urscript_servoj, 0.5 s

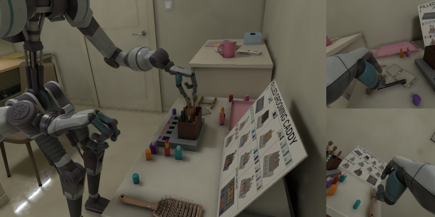R joints -16 44 5 132 -15 -23 56, 529 -341 162, 66 6 -75, 74 6 67, 10, tips 24 37 134, 26 80 135, 9 54 93. L joints 15 42 -15 119 15 -54 58, 624 278 76, 26 -27 -93, -94 -27 -19, 11, tips 21 -36 153, 23 -80 155, 9 -54 92. Torso joints 517. Base. Camera 864 -794 528, -31 84 -44, 95 31 -7
servoj([-0.2712, 0.7656, 0.0943, 2.3009, -0.2692, -0.4063, 0.9828]) # right
rq_move(234) # right
set_thumb([0.024, 0.037, 0.134]) # right
set_index([0.026, 0.080, 0.135]) # right
set_middle([0.009, 0.054, 0.093]) # right
servoj([0.2587, 0.7385, -0.2651, 2.0790, 0.2546, -0.9486, 1.0042]) # left
rq_move(231) # left
set_thumb([0.021, -0.036, 0.153]) # left
set_index([0.023, -0.080, 0.155]) # left
set_middle([0.009, -0.054, 0.092]) # left
set_torso([0.517])
set_base([0.000, 0.000, 0.0000])

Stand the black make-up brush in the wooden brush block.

servoj([-0.2715, 0.7649, 0.0932, 2.2999, -0.2698, -0.4065, 0.9823]) # right
set_thumb([0.024, 0.036, 0.134]) # right
set_middle([0.008, 0.054, 0.093]) # right
servoj([0.2294, 0.7856, -0.2705, 2.0644, 0.3311, -0.8445, 0.9610]) # left
rq_move(232) # left
set_thumb([0.021, -0.035, 0.154]) # left
set_middle([0.009, -0.054, 0.093]) # left
set_base([0.000, 0.000, 0.0002])
